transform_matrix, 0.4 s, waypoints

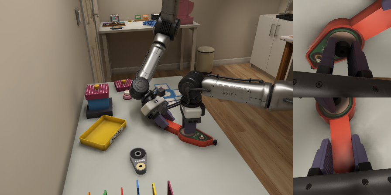R 149 -186 28, -2 80 -60, 100 2 0, 31. L 142 -95 42, 0 0 -100, -72 -69 0, 24. Base. Camera 703 209 519, -65 -58 -49, -65 76 -3
right matrix: -0.014 1.000 -0.019 0.149 0.600 0.024 0.800 -0.186 0.800 0.000 -0.600 0.028; gripper: 0.031
left matrix: 0.691 -0.723 -0.002 0.142 -0.723 -0.691 -0.002 -0.095 0.000 0.003 -1.000 0.042; gripper: 0.024
base: 0.000 0.000 0.000

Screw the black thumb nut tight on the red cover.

right matrix: -0.016 1.000 -0.022 0.149 0.598 0.028 0.801 -0.185 0.801 0.000 -0.598 0.027; gripper: 0.000
left matrix: -0.148 -0.989 0.000 0.142 -0.989 0.148 -0.001 -0.096 0.001 0.000 -1.000 0.043; gripper: 0.000
